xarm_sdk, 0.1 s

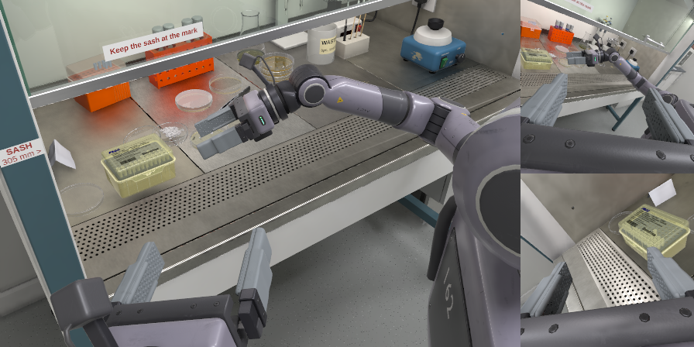R 529 -368 132, 84 38 -38, 33 -92 -21, 94. L 394 66 313, 5 -100 -7, -96 -6 28, 94. Camera 284 363 647, 15 -77 -62, -98 -19 -1
right.set_servo_cartesian([529.0, -368.4, 131.7, -151.7, -64.1, -6.3])
right.set_gripper_position(850)
left.set_servo_cartesian([393.6, 66.4, 312.6, 103.8, -73.1, -10.6])
left.set_gripper_position(850)

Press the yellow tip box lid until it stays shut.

right.set_servo_cartesian([522.5, -371.3, 131.0, -151.7, -65.2, -5.7])
left.set_servo_cartesian([394.1, 66.5, 312.0, 103.9, -73.1, -10.6])
